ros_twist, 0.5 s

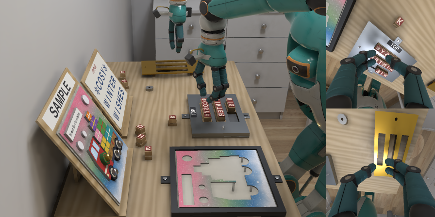R 469 -253 954, 1 0 -100, -1 -100 0, 20, tips 0 -19 146, 12 18 147, -12 18 147. L 465 95 942, 2 -1 -100, 40 -92 1, 21, tips 0 20 145, 12 -18 147, -12 -19 146. Base. Camera 759 965 1408, -17 -86 -49, -98 20 -1

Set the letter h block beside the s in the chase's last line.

right_twist: {linear: {x: 0.000, y: 0.000, z: 0.000}, angular: {x: 0.00, y: 0.00, z: 0.00}}
right_gripper: {position: 0.020}
right_thumb: {thumb_x: 0.000, thumb_y: 0.000, thumb_z: 0.000}
right_index: {index_x: 0.000, index_y: 0.000, index_z: 0.000}
right_middle: {middle_x: 0.000, middle_y: 0.000, middle_z: 0.000}
left_twist: {linear: {x: 0.221, y: 0.071, z: 0.001}, angular: {x: 0.05, y: -0.01, z: -1.68}}
left_gripper: {position: 0.021}
left_thumb: {thumb_x: 0.000, thumb_y: 0.000, thumb_z: 0.000}
left_index: {index_x: 0.000, index_y: 0.000, index_z: 0.000}
left_middle: {middle_x: 0.000, middle_y: 0.000, middle_z: 0.000}
cmd_vel: {linear: {x: 0.000, y: 0.000}, angular: {z: 0.000}}
